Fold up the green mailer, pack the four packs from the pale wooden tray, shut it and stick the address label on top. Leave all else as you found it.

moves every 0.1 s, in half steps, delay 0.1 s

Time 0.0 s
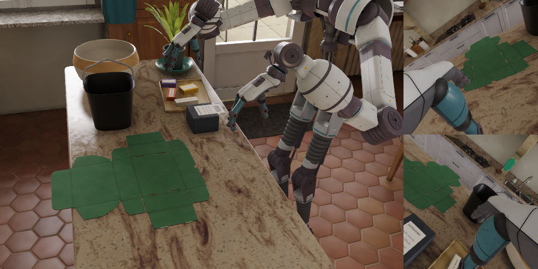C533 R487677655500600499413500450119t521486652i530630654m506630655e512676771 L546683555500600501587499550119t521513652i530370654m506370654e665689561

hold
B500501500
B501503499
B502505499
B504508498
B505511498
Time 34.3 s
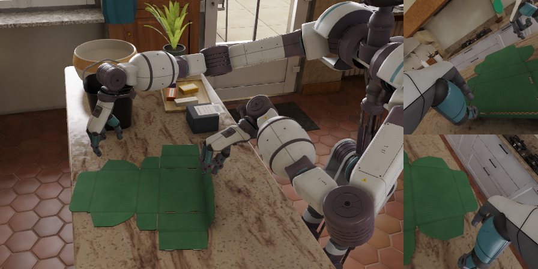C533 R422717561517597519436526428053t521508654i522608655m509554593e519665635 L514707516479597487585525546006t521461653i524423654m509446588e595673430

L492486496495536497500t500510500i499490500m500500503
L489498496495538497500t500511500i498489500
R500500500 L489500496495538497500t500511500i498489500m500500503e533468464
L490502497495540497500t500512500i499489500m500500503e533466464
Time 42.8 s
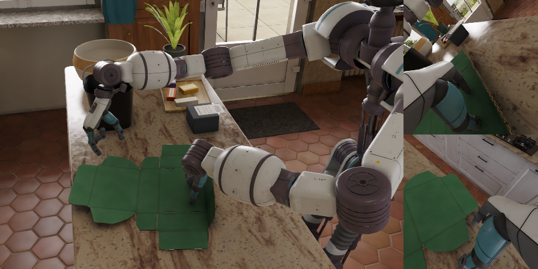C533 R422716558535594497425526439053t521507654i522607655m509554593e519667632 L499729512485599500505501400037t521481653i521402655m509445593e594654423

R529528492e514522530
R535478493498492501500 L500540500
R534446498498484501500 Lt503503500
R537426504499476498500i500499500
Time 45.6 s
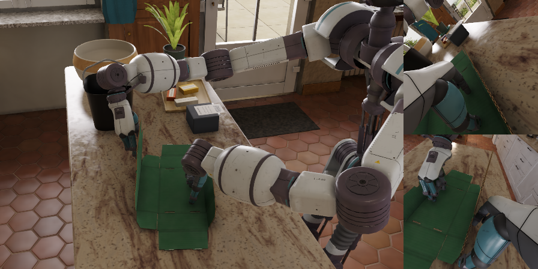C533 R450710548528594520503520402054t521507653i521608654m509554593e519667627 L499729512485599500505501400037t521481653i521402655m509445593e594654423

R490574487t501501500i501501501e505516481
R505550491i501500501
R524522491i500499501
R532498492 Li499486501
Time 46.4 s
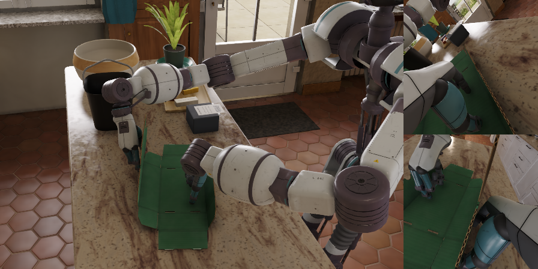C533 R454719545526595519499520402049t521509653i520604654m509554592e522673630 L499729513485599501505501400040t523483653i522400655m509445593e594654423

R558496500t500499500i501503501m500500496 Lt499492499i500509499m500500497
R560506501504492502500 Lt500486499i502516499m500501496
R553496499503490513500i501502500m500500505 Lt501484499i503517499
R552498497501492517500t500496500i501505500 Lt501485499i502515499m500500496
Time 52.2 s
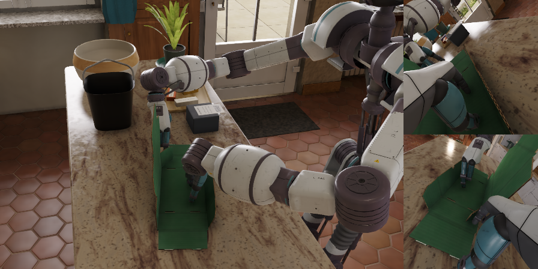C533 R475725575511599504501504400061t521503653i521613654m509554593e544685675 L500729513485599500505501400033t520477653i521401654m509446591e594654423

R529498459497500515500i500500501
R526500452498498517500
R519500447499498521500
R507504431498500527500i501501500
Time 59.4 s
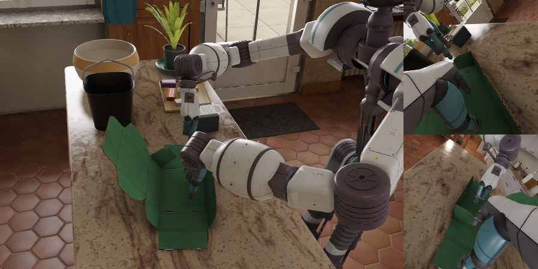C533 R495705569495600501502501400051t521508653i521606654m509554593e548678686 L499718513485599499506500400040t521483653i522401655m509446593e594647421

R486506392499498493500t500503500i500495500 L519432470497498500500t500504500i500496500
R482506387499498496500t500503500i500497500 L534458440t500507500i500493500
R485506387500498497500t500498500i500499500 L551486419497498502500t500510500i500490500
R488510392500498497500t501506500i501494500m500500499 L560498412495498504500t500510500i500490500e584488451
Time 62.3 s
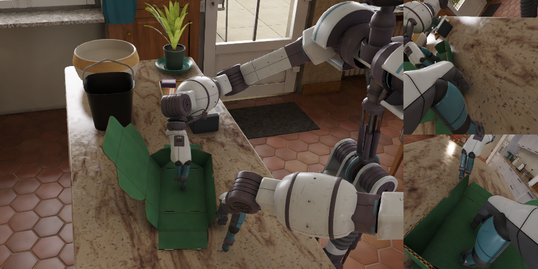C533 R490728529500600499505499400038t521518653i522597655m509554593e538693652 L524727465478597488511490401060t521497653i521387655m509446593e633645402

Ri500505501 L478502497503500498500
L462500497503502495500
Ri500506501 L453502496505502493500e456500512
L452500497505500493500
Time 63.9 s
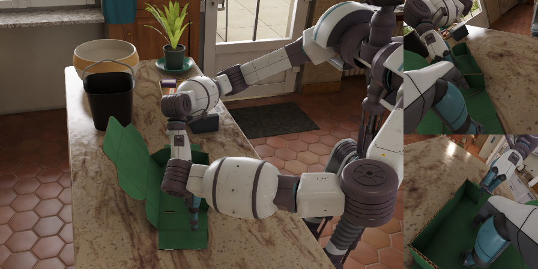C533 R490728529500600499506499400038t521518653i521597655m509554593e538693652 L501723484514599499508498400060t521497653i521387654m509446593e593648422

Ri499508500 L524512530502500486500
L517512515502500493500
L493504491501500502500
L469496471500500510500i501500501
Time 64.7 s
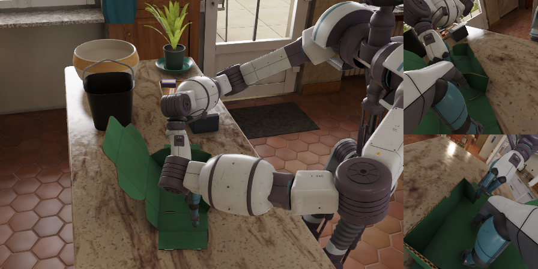C533 R490728529500600499506499400037t521519653i521598655m509554593e538693652 L501723483513599499508498400061t521497653i521386655m509446593e593648422

L501508456500500516500
Rt502500500i500508500 L502506468500500513500
L508508471499500511500
L508508471499498508500
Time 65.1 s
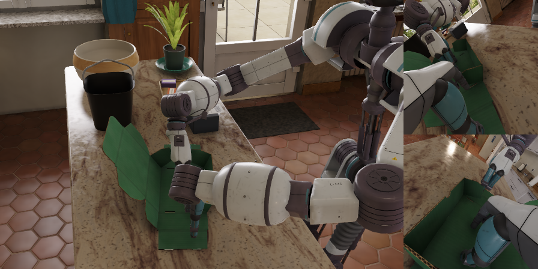C533 R490728529499600499506499400037t521518653i521598655m509554593e538693652 L501723474500600499508499400060t521497653i521387654m509446593e602648416

L490504467496492498500
Ri499508500 L464500464492484486500
L443496463487478477500e439476533
L436498461486476473500e428474541
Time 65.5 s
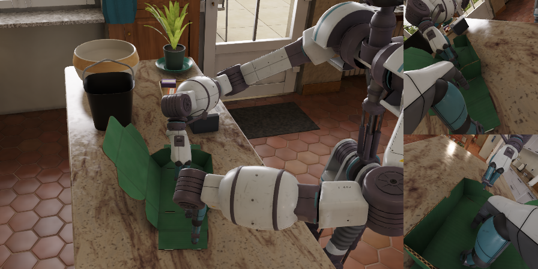C533 R490728529499600499506499400038t521518653i521598654m509554593e538693652 L499723466503600494516494401060t521497653i521387654m509446593e599646417

L435494460485476474500e424476550
Ri499508501 L434498458485476474500e421484558
L421500461487480480500e413492574
L408508468490486485500e401502594
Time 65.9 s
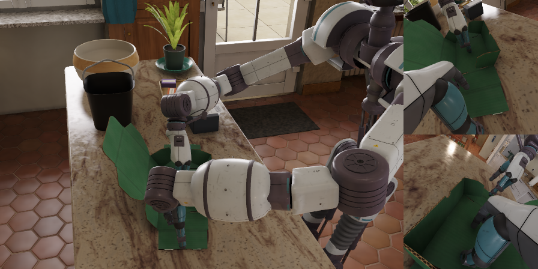C533 R490728529499600500506500400038t522518653i522598654m509554593e538693652 L489721459520597488528482406060t521497653i521387654m509446593e587642425

L403514487493492491500e399510611
L405520509496496495500e403516622
Rt502500501i499509501 L435526531503498500500e439518584
L471526544509498505500e487518523
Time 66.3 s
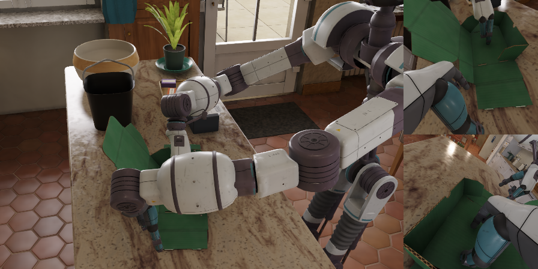C533 R490728529499600499506499400038t521518653i521598654m509554593e538693652 L471722456529595486534477409060t521497653i521387654m509446593e567644447

Rt502500501 L493522536508500507500e512514486
L500516526505502503500i501486499
Rt503501500i499511500 L499514521i501481499
Ri499513500 Li501478499
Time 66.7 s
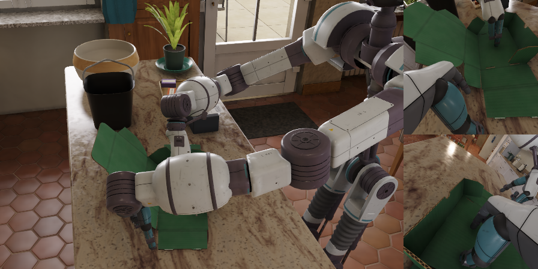C533 R490728528499600499506499400039t522516654i521595655m509554593e538693652 L468724460526596492538483409053t521497653i521401655m509446593e566646449

Rt503502500i499513500 Li502475498
Rt503502500i499513500 Li502472497
Ri499513500 Li503470496
Rt503503500 Li504468495
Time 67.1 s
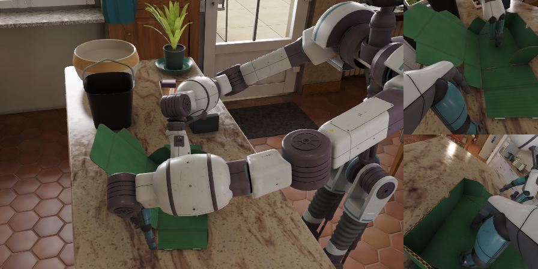C533 R490728528500600499506499400038t522516653i522596655m509554593e538693652 L468724460526596493539483409054t521497653i520400656m509446593e567647449

Ri499514500 Li504467494
Rt503503501 L501510527i505466493
Ri499515500 L514510527500510500500i506468493
Rt500505500i498516500 L525510526501512502500i507470493
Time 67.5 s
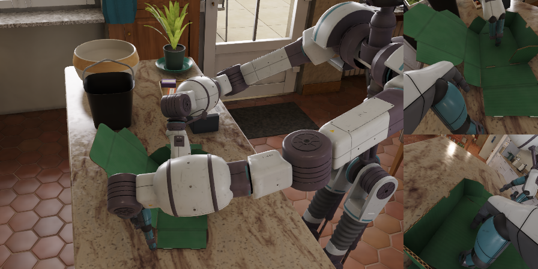C533 R490728529500600499506499400040t524515653i522596654m509554593e538694652 L468724460526596493539483409058t521497653i519391655m509446593e567647448

Rt500506500 L534514527502512503500i508471493
Rt499507500i497517500 L536520530501514502500
L538524531500516500500i509474494
Rt500508500i498518500 L537530534500518500500i510475494
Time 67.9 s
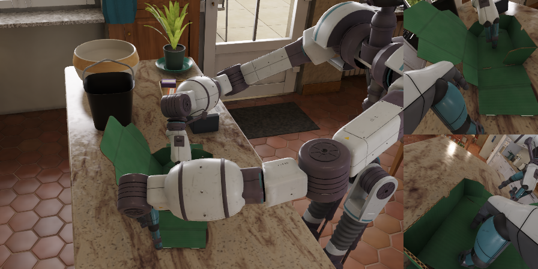C533 R491728529500600500506500400040t524514653i522595654m509554593e538693652 L473722459521598496540488409061t521497653i519386654m509446593e575646438

Rt500508500i498519500 L541530539498520504500e536504461
L535494516501518512500i505499500e550486450
Ri498515500 L540488509507516515500i500506502e557492453
Rt497503500i500499500 L542500515510514515500i499511504e553506461
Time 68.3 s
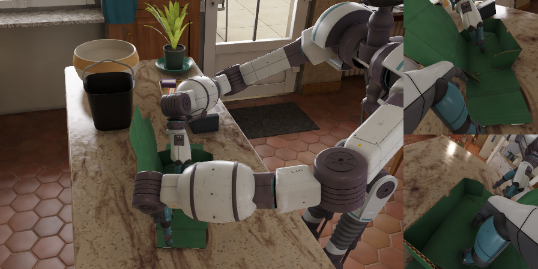C533 R490728530500600500505500400040t526519653i521606654m509554593e538694652 L480724466515599496531491405073t521497653i528362649m509446593e584647429

Rt497511499i502485500m500500497 L530500528505514516500i497513504
Rt498523497i504473498m500499496 L517502540502514516500i497514503
Rt499534493i505466495 L513506546502514516500i497512502
Rt499530495i504470496m500500496 L509504544501514517500i498510501
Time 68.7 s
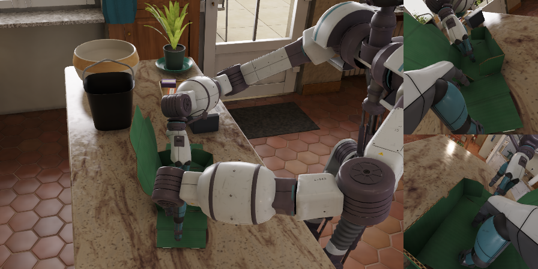C533 R490728529499600500505500400041t524517653i520602654m509554591e538693652 L488722471502600498523497403065t521497653i526378654m509446593e594647422

Rt500513497i503482497m500500496 L498504542500514516500i499507501
Rt498478504i499507502m500501504 L486506544500514516500i498504500
Rt498473504i499514502 L482508548498514517500i498502500e491506507
Rt498475504i498516502 L477510549499510518500i498500500e492506506
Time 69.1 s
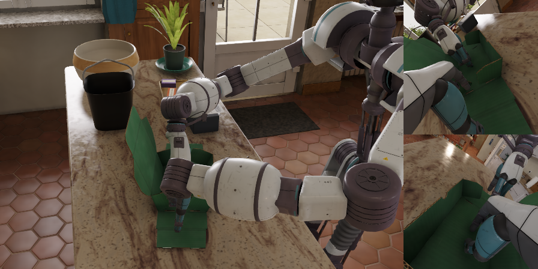C533 R490728527499600496505496400009t523541650i522587653m509554588e539694652 L488722479490599498513499401059t521497653i523389655m509446593e596649420

Rt499475503i499515501 L468516543499506518500i499499500e489510509
Rt498474503i499514501 L463522534500502516500i499498500
Rt498472502 L466522524500500510500i499497500
Rt498473502i499513501 Li500497500
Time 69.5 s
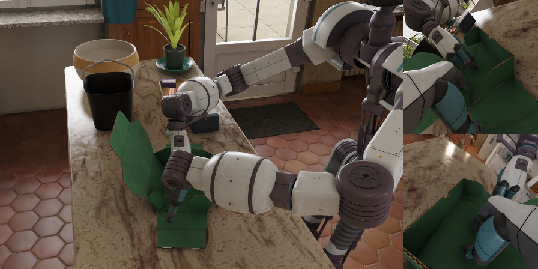C533 R490728528499600498505498400025t522530651i521595654m509554593e538694652 L482723489477597497508499400059t521497653i521390655m509446593e593651423

Rt499474501 L507502489502500496500i500497500
Rt499476500 L531492468502498486500
L536492446503492478500
Ri500510500 L530498438502488473500e514484486
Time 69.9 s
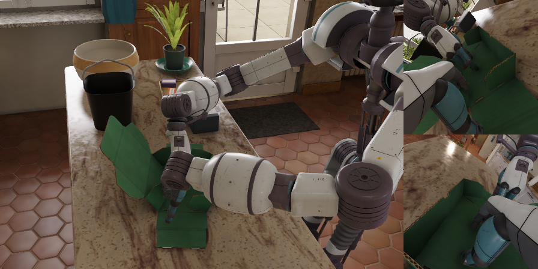C533 R490728528499600499505499400041t521515654i521599655m509554593e538694651 L483723488479598498509500400060t521497653i521387655m509446593e594651422

Rt500493499 L516504439503488475500e505486493
Rt500499500 L503506449503488478500i500500499
Rt500503500 L497510461501490482500
Rt500507501i500507500 L492510471499492486500
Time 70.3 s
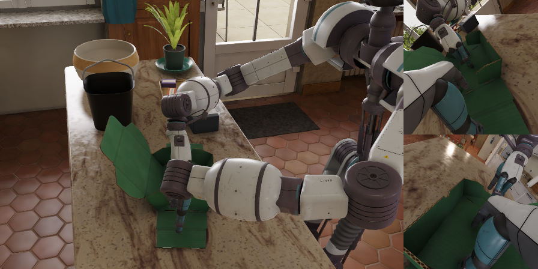C533 R490728529499600498505498400055t521502653i521601655m509554593e539694652 L489722476495600499517500401061t521497653i521386655m509446593e596648420

Rt500510501i500506500 L486510470500492487500
Rt500512501 L485510474500492490500
Rt501514501i500504501 L489508483499496493500
Rt501517500i500502501 L492506493
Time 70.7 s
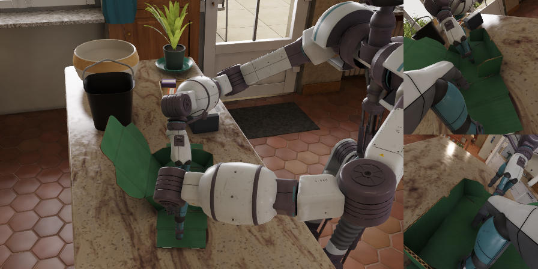C533 R490728529499600499505499400054t521504653i521602654m509554593e538694652 L488723470504600499523498403061t521497653i521386654m509446593e594648422

Rt501519500
Rt501520499i500501500
Rt501521499i500499500
Rt501520499
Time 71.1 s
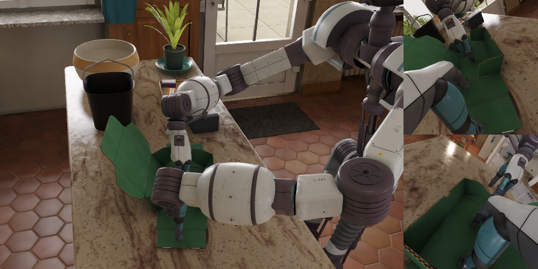C533 R490728529499600499505499400049t521509653i521603655m509554593e538694652 L488723470505600499523497403061t521497653i521386654m509446593e593648422

Rt501520499i500498501 L495510497
Rt502519499i501497501 L496514495
Ri501496501
Ri501496500
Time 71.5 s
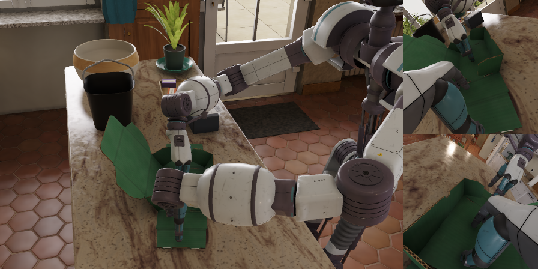C533 R490728529499600499506499400040t521518653i521602655m509554593e538694652 L488723470505600498523497403061t521497653i521386654m509446593e593648422

Ri501495500
Rt502510499
Rt501508499i500495500 Li500501500
Rt501506500i500494500 L498500478500496500500t500503500i500498500
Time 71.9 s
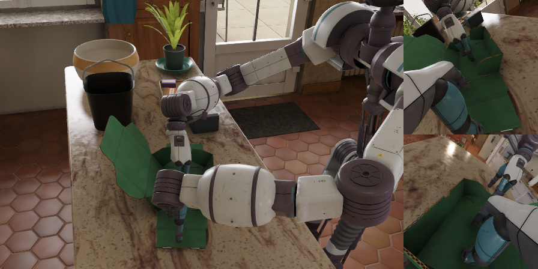C533 R490728529500600499506499400033t522524653i521601655m509554593e538694652 L488724469505600499523497403061t521497653i521386654m509446593e593649422

Rt501503500i501494500 L502494455499492498500t500505500i500495500e518486484
Rt501501501 L510492451498480497500
Rt501500501i501493500 L514494466493468495500
Rt501499501 L519496479492464493500
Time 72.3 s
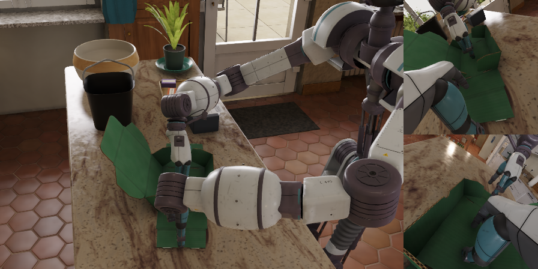C533 R490728528500600499506499400032t522525652i521600655m509554593e538694652 L490722463506600498530496405067t521501653i521382654m509446593e597646419

Rt501498501 L520494484493462495500
Rt501497501i501494500 L520496484493462495500
Rt501496501 L518496484492462496500e539468475
Rt501495501 L518496484491462495500
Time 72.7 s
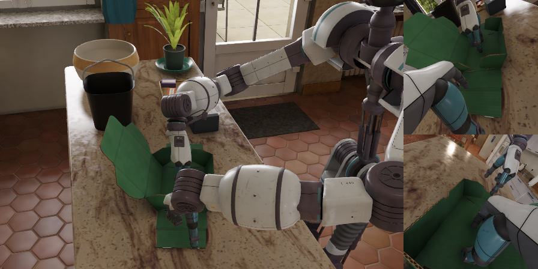C533 R490728528500600499506499400032t522524653i521599655m509554593e538694651 L495720459511599495554490417068t521502653i521382654m509446593e606642413

Rt501494501 L519494482492462493500
Rt500494501 L520496484493462495500
Rt500493501 L519494482492462496500
Rt500492501 L518494484491462495500
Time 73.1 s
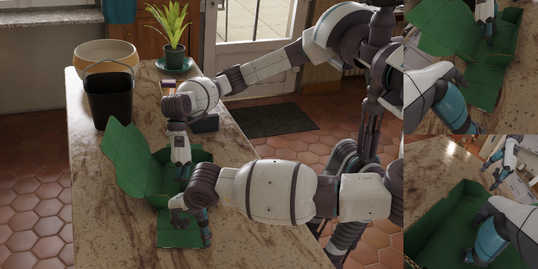C533 R490728528500600499505499400033t522523653i521598654m509554593e538694651 L500718455516598493574483435068t521502653i521382654m509446593e613636408

Rt501491500 L518494484492460493500e524474489
Rt501490500i502496500 L519498482493460495500e523476490
Rt501489501 L518500478492464496500
L513518472495474497500
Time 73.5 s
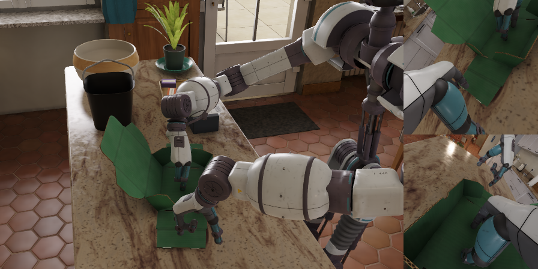C533 R490728528499600499505499400034t522521652i521597654m509554593e538694651 L506716451523597493590476463068t521502653i521382654m509446593e619630405

Rt500489501 L504534463498486497500
Rt500488501i501497501 L499534470
Rt500487501
Rt500487501i501498501 L494504499
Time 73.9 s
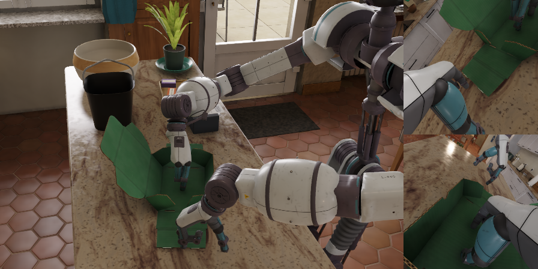C533 R490728527499600499505499400034t522521653i522596654m509554593e538694651 L508721445525597493592474472068t521502653i521382654m509446593e621632405

Rt500487501
Rt500486501i501500500
Rt500485501
Rt500484501 L494504502
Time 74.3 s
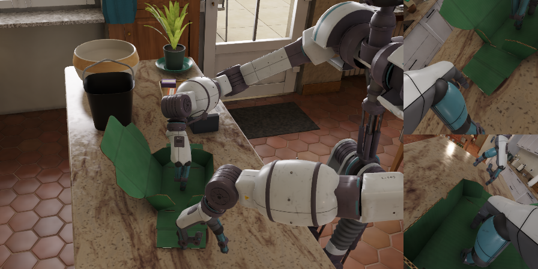C533 R490728527499600499505499400034t522521653i522596655m509554593e538694651 L508721445525597493592474472068t521502653i521382654m509446593e621632405

Rt499483501i500500501 L495502504
Ri500501501
Rt499482500
Ri501502500
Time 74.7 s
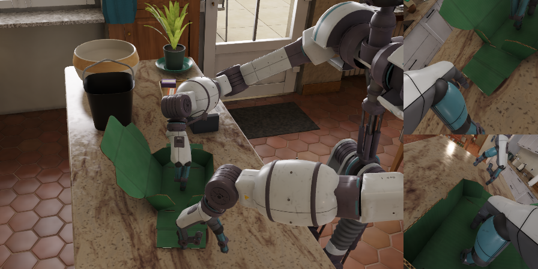C533 R490728527499600499505499400036t522519654i521596655m509554593e538693651 L508720446525597493592474472068t521502653i521382654m509446593e621632405

Ri501502500
L490508500
Rt500491500 L482520504499504498500
Rt500494500 L478532505499506498500
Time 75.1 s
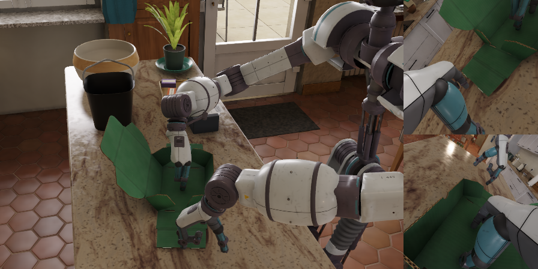C533 R490728528499600499505499400045t521511653i521598655m509554593e538694651 L508721446525597493592474472068t521502653i521382654m509446593e621632405

Rt500497500i501501500 L482538504
Rt500499500 L490534500
Rt500502500
Rt500503500
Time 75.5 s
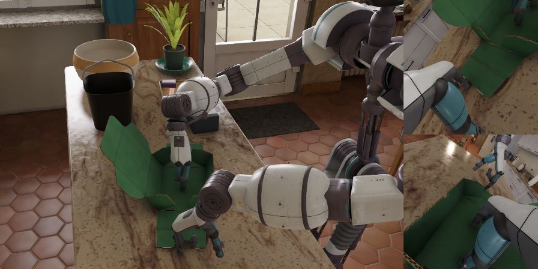C533 R490728528499600499505499400048t521509653i522599654m509554593e538694651 L505726447525597492592474469067t521502653i521383654m509446593e617635406

Rt500505500
Rt501506500i501499501 L496512498i501499501
Rt501507500i501498501 L496512501e493494501
Rt501509500 L496510511
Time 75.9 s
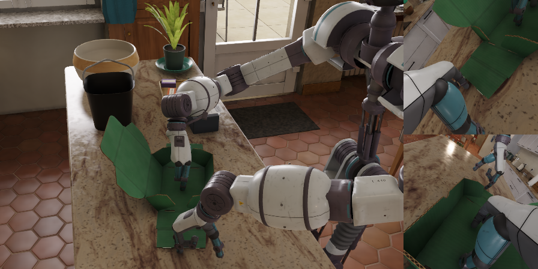C533 R490728528499600499505499400047t521510653i521600654m509554593e538693652 L505726447524597492592475469067t521502653i521383654m509446593e618635406

Rt501510500i501497501 L496508521
Rt501511500i501496501 L495508527
Rt501513500 L494506525i502498500
Rt501514500i501495501 L495504517
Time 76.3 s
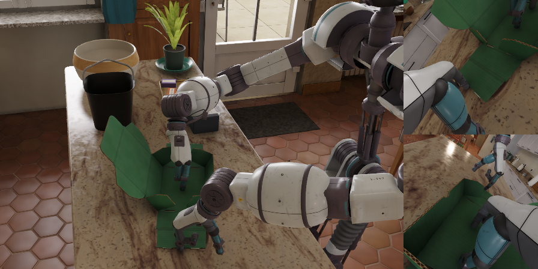C533 R490728529499600499505499400047t521511653i521601655m509554593e538694652 L505726450524597492592475470067t521502653i519384655m509446593e617634406

Rt502516500 L496500514i504496499
Rt502516500i501495501 L496492514i505496499
Rt502516500i501496500 L496482514i506496499
Rt503515500 L495474517i506496500
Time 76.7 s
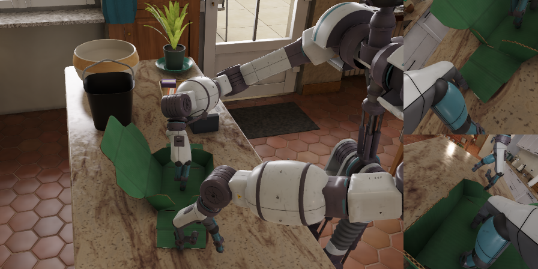C533 R490728528500600499505499400042t521514653i521599655m509554593e538694652 L506725451525597491592474472067t521502653i519383654m509446593e616633407

Rt503513499 L495472519i507495500
Ri501495500 L496470524
L495468529i508495500e494482502
Rt504512499i501494500 L494470538i508494500
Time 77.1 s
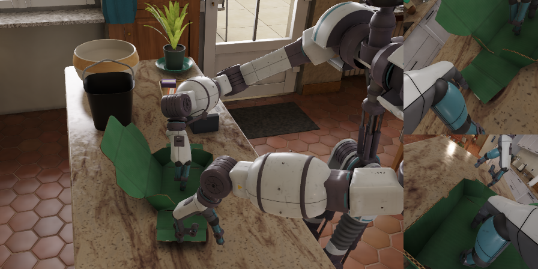C533 R490728528499600499506499400039t522517653i521600655m509554593e538694652 L505718453524597491593474472067t521502653i519383654m509446593e617630406

L495474545i509494500
L495482552
Rt504512499i501493499 L497492541505506496500i509493500
L499508498513506494500i507492500
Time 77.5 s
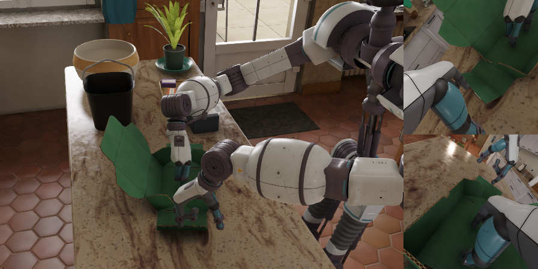C533 R490728529499600499506499400039t522518653i521600655m509554593e538693652 L505710459523597492593476472067t521502653i521384655m509446593e615627407

Ri501491499 L500524452523504494500
L500544423532504495500i504494500
Ri502489500 L499558422538504496500e529546492
Ri502489500 L497570441538502496500i502497499e516552498
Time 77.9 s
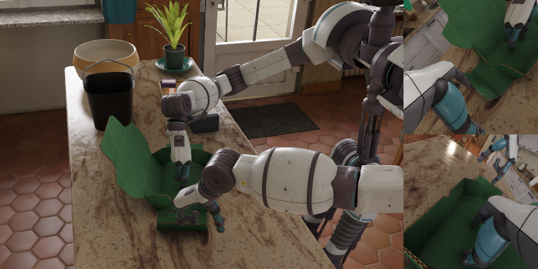C533 R490728529499600500506500400039t522518653i521601654m509554593e538693652 L506712454523597505592480467069t521502653i527379655m509446593e620632405

Ri502489500 L496570465536500497500i500500499e505556503
L497566487534500498500i495502499
Rt503509500 L497548505530502499500
Rt503508500i501489500 L497532525520502499500i498502500
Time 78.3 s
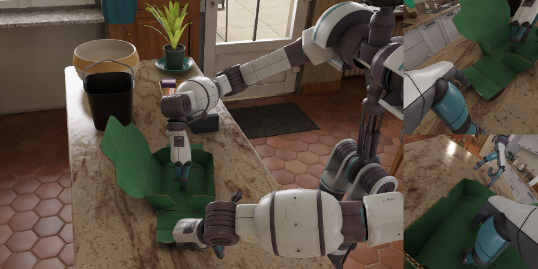C533 R490728528499600499506499400036t523520653i522599654m509554593e538694651 L506725446523593529592489463069t521502653i525379654m509446593e623643405

Rt503507500 L495520542510504500500t500498500i500502500
L492514555505512503500i502502501
Ri500493501 L491512563503520508500t500496500i503502500
Rt501509500i500499501 L492510560505524509500i502501500
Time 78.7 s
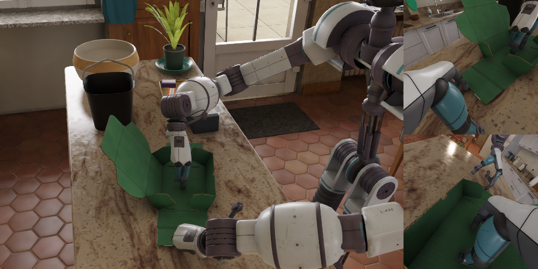C533 R490728528500600500506500400035t525517653i523590654m509554593e538693651 L505728449521590537592494462064t521501653i519387654m509446593e623648406

Ri498506502 L489512554505526509500t500492501i502502500m500500498e479518512
Rt500510499i498514502 L490514549504526512500t500498500i502492500m499500500e479518512
Rt499511499i497519502 L489506547506528513500t500496500i501491500
Ri497523502 L486486547505532516500i501485500m500500501
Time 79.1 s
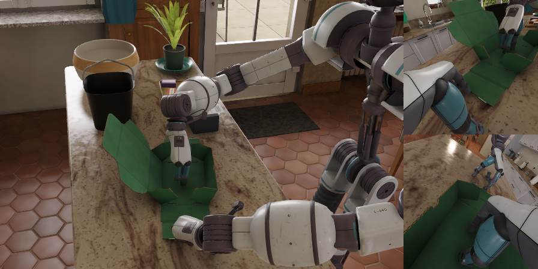C533 R490728529500600501505501400030t526517654i523579653m509554593e538693652 L503729456517592536588502452050t521495653i521402655m509446592e622650407

Rt498509500i497526503 L484470548506534518500t500494500i501486500
Ri497527502 L486470547505532516500i501482500
Rt498507500i497528502 L488480543504528512500i501479500
Rt498505500i497530501 L489490537505526509500t500499500i501476500
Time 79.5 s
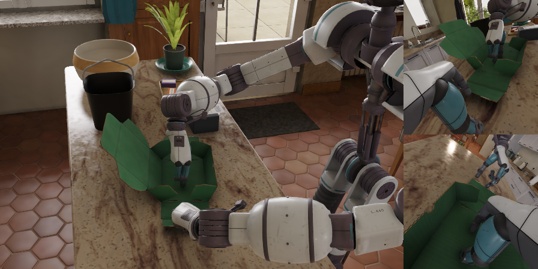C533 R490728529500600500505501400029t525521653i523586653m509555593e538693652 L501722461510593535577515438044t521490653i522407654m509446593e620652408

Rt498503499i497528500 L488494533503524508500t500496500i501478500
Ri498529499 L486498531502522506500i500481499
Rt498500500 L482484522502520509500i499506500
Rt498498500i499521498 L484478515503518510500i499512500
